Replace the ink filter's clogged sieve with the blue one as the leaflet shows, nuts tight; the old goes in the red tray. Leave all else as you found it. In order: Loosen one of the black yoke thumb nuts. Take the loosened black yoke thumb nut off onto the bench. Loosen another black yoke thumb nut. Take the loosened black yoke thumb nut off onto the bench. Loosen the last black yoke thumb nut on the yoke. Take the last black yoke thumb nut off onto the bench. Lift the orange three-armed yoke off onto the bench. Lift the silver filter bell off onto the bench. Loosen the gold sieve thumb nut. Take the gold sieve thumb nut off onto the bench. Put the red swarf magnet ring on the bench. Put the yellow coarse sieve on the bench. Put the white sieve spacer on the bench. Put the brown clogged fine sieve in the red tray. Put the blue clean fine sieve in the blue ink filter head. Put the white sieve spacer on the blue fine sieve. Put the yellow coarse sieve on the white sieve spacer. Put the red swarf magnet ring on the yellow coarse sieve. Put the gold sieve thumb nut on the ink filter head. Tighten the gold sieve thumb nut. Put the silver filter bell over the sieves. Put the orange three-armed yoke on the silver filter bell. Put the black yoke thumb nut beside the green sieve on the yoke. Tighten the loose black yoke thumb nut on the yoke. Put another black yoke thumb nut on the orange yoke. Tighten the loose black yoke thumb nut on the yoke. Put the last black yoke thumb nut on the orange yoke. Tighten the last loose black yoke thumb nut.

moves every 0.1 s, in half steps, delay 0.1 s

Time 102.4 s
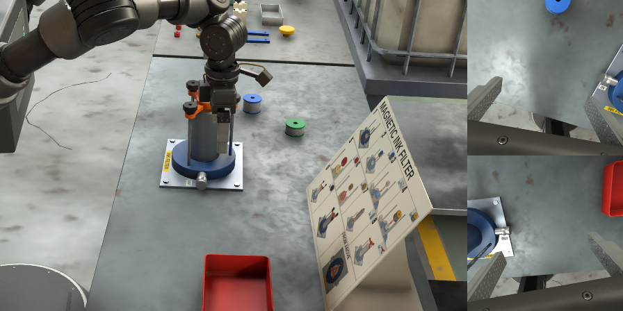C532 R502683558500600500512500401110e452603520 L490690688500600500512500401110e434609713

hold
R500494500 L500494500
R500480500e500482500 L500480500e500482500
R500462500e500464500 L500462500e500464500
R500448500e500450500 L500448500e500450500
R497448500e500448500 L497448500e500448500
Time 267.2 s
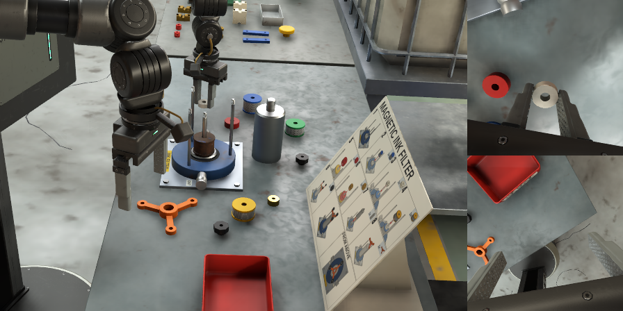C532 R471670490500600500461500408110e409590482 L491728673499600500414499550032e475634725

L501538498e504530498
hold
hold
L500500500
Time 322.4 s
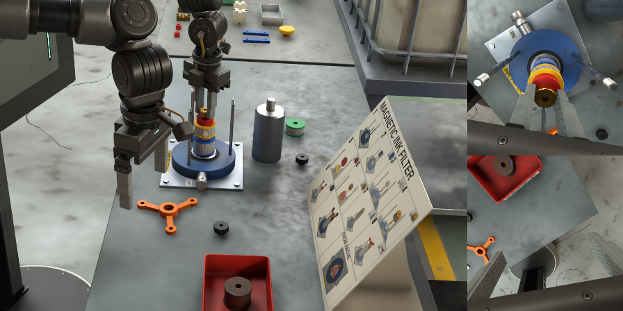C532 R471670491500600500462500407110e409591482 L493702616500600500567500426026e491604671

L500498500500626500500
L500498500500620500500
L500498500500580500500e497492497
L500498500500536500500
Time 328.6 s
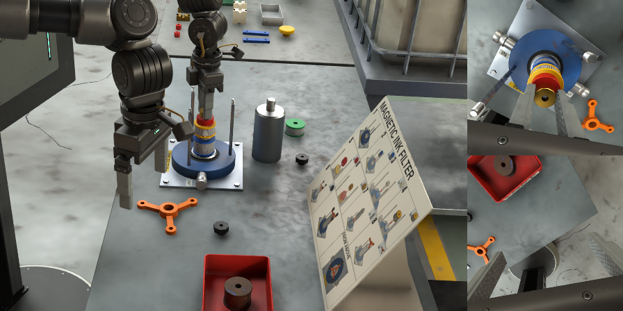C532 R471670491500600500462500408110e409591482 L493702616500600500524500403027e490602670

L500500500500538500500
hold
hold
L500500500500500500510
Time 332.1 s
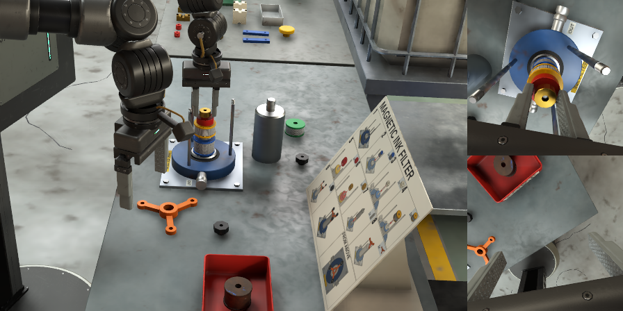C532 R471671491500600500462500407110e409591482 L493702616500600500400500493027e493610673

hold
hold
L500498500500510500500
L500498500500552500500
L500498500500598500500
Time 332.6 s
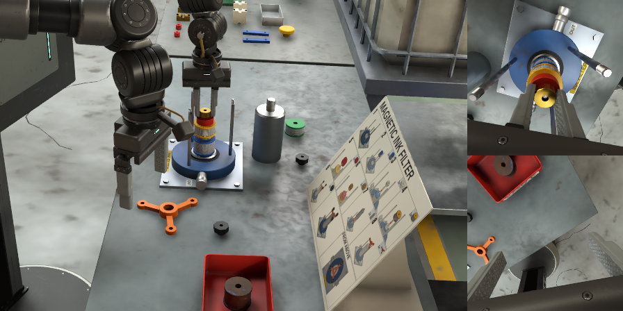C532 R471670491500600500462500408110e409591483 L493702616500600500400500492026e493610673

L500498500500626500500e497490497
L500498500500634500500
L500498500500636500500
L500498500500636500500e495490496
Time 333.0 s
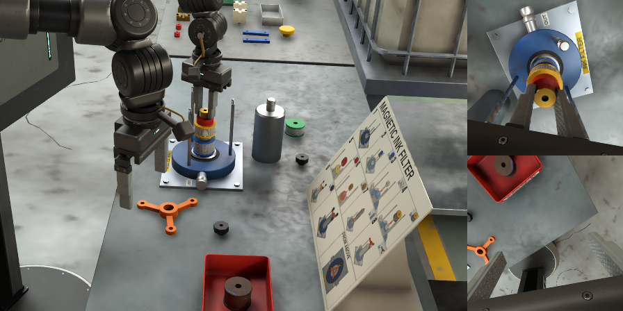C532 R471670491500600500462500407110e409590482 L493702616500600500420500561026e493609673

L500498500500636500500
L500498500501636498500
L500498500500636500500e495490496
L500498500500636500500
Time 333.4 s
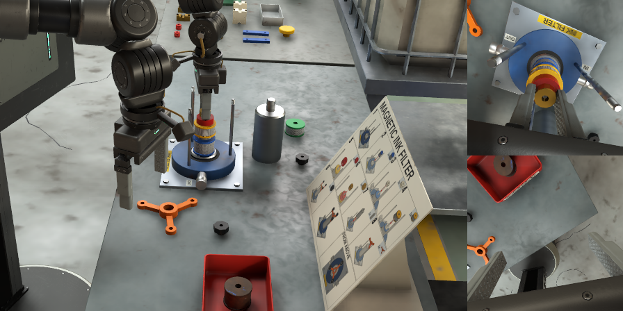C532 R471671491500600500462500407110e409591482 L493702616500600500498500600026e493608672

L500498500500638500500
L500498500500636500500e495490496
L500498500500636500500
L500498500500636500500
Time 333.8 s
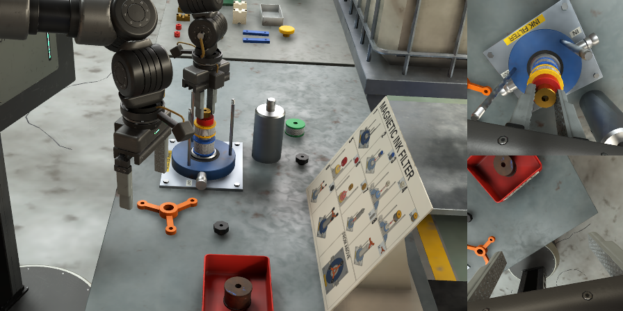C532 R471671491500600500462500407110e409591482 L493702616500600500577500564026e492606672

L500498500500636500500e495490496
L500498500500634500500
L500498500500636500500
L500498500500636500500e495490496
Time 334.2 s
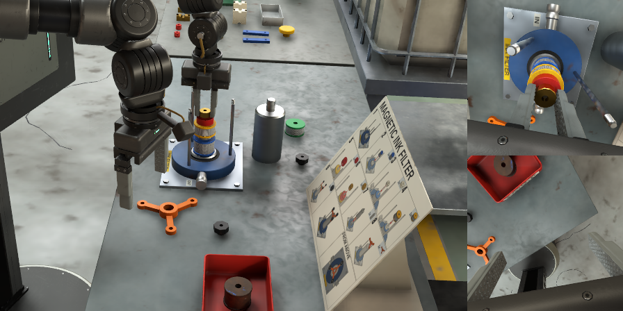C532 R471670491500600500462500407110e409591482 L493702616500600500598500479026e491604671

L500498500500638500500
L500498500500634500500
L500498500500634500500e494490495
L500498500500626500500
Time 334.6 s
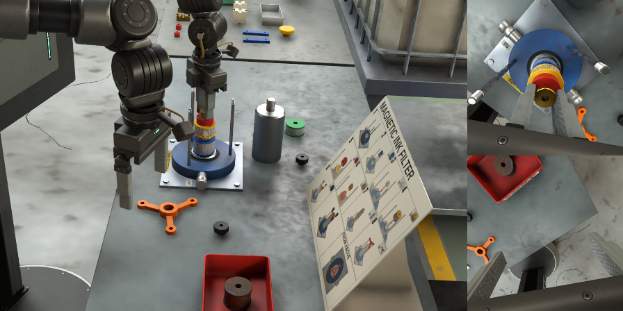C532 R471671491500600500462500407110e409591482 L493702616500600500544500410026e491603670

L500498500500588500500
L500498500500540500500
hold
hold
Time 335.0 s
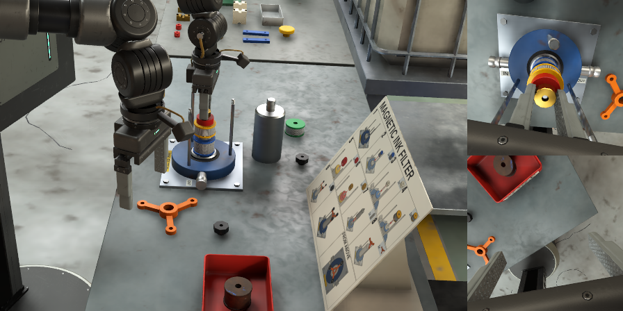C532 R471671491500600500462500408110e409591482 L493702616500600500486500401026e490602670

L500498500500500500510
L500498500500500500507
hold
hold
L500500500500492500500
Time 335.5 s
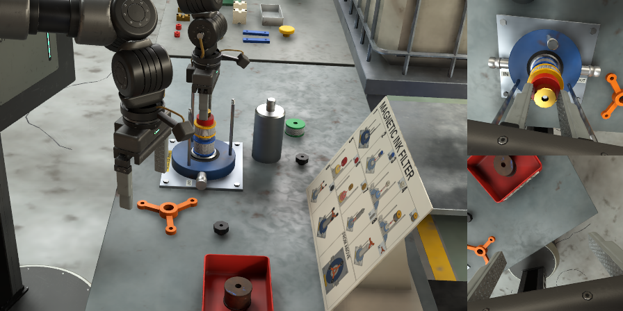C532 R471670491500600500462500407110e409591482 L493702616500600500485500401033e490602670

L500500500500450500500
L500500500500402500500e502504501
L500500500500374500500
L499500502500366500500
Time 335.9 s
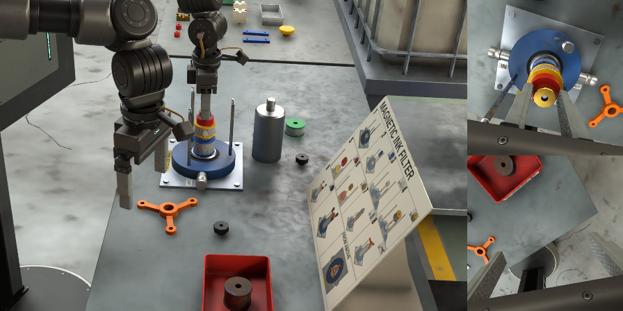C532 R471671491500600500462500407110e409591482 L493702616500600500515500401033e490602670

L499500502500364500500e505508504
L500500500500364500500
L500500500500364500500
L500500500500364500500e502506504
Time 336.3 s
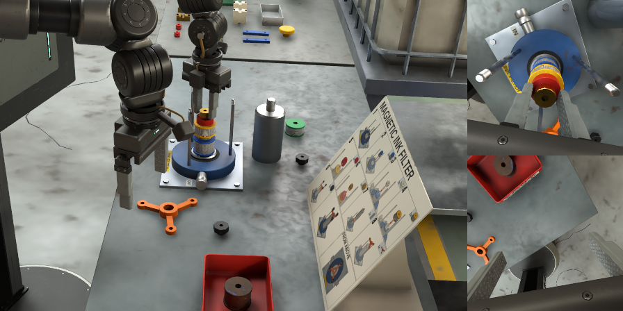C532 R471670491500600500462500407110e409591482 L493702616500600500586500450033e491604671

L500500500500366500500
L500500500500364500500
L498500499500362500500e505508504
L499500502501364498500
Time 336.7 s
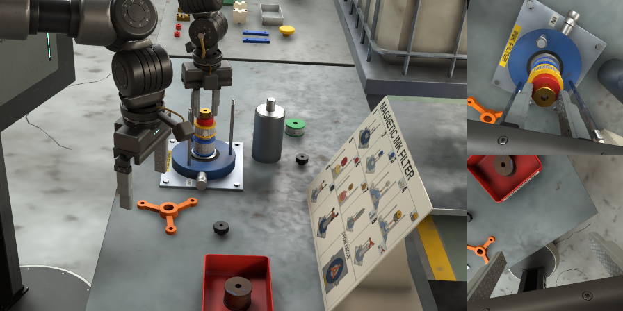C532 R471671491500600500462500408110e409591482 L493702616499600500593501536033e492606672

L500500500501366498500
L500500500500364500500e503506503
L500500500500364500500
L500500500500366500500
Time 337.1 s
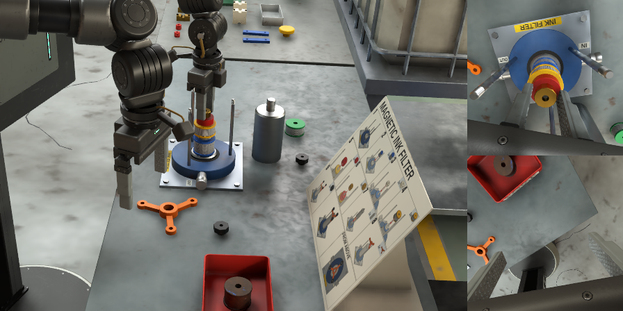C532 R471671491500600500462500407110e409591482 L493702616500600500529500596033e492607672

L499500502500364500500
L500498500500364500500e500506503
L500500500500364500500
L500500500501366498500
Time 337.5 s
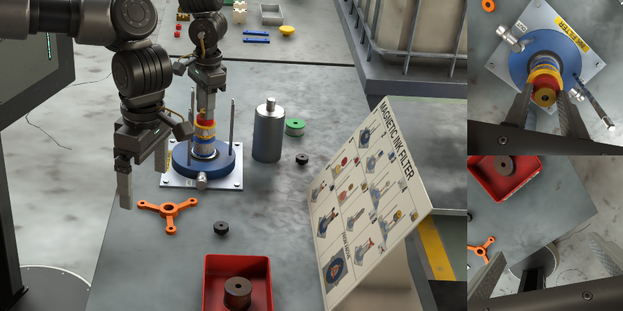C532 R471671491500600500462500407110e409591482 L493702616500600500443500582033e493609673

L500500500500364500500e503506500
L500500500500372500467
L500500500500414500500
L497500500500460500500
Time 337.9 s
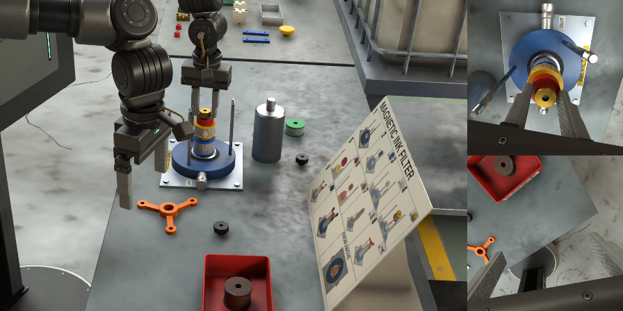C532 R471670491500600500462500407110e409591482 L493702616500600500400500509033e493610673

hold
L500500500500508500500
L500500500500552500500
L500500500500598500500e497492497
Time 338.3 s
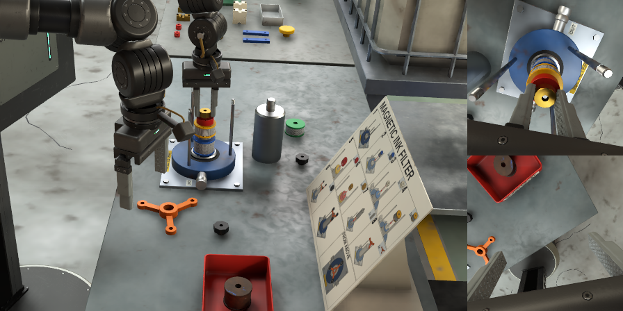C532 R471671491500600500462500407110e409591482 L493702616500600500400500492027e494610673

L500500500500628500500
L500500500500634500500
L500500500500636500500e495490496
L500500500500634500500
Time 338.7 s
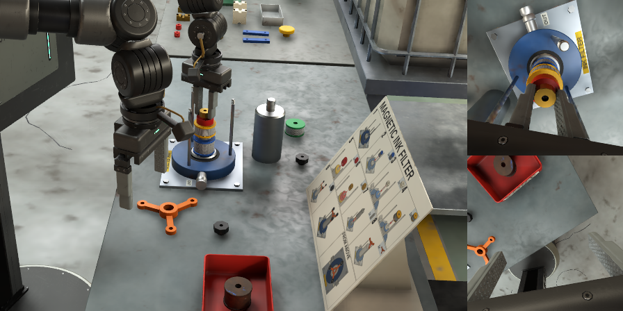C532 R471671491500600500462500407110e409591482 L493702616500600500421500561027e493609673

L500500500500636500500
L500500500500636500500e497492497
L500500500500636500500
L500500500500636500500
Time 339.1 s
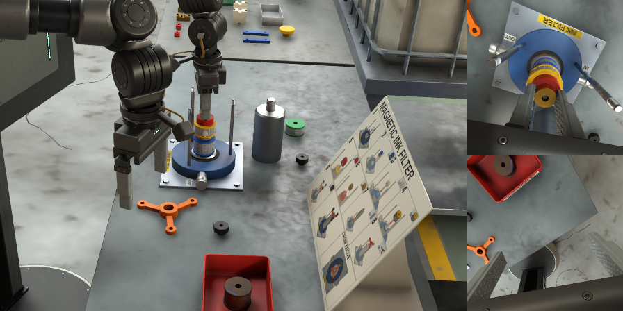C532 R471670491500600500462500408110e409591482 L493702616500600500498500600027e493608672

L500500500500636500500e495490496
L500500500500636500500
L500500500500636500500
L500500500500636500500e495492496
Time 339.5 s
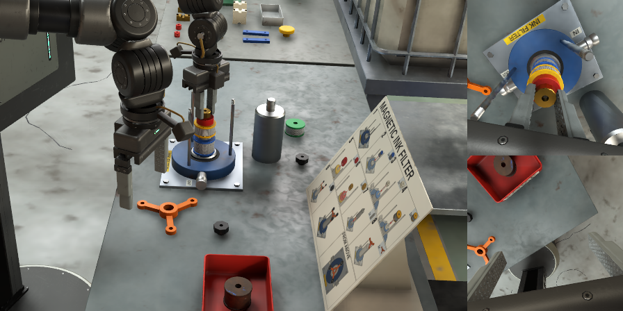C532 R471671491500600500462500407110e409591482 L493702616500600500577500564027e492606672

L500500500500638500500
L500500500500636500500
L500500500500636500500e497490495
L500500500500634500500
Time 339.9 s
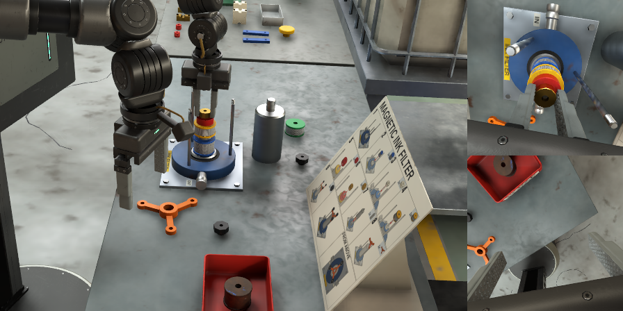C532 R471671491500600500462500408110e409591483 L493702616500600500598500479027e491605671

L500500500500636500500
L500500500500636500500e495490496
L500500500500636500500
L500500500500628500500
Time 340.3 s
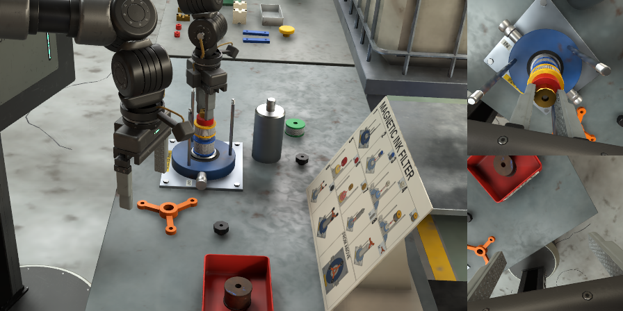C532 R471671491500600500462500407110e409591482 L493702616500600500545500411027e491603670

L500500500500586500500
L500500500500540500500
hold
hold
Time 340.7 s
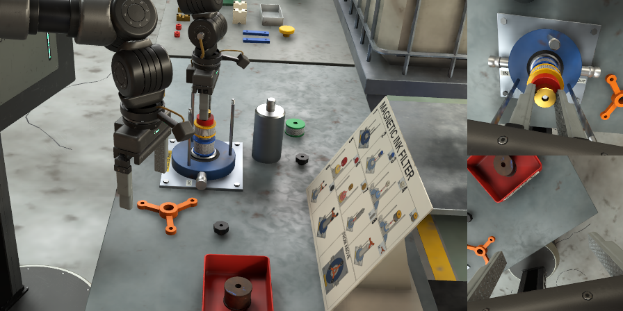C532 R471671491500600500462500407110e409591482 L493702616500600500486500401027e490602670

hold
L500500500500498500510
L500500500500498500507
hold
hold
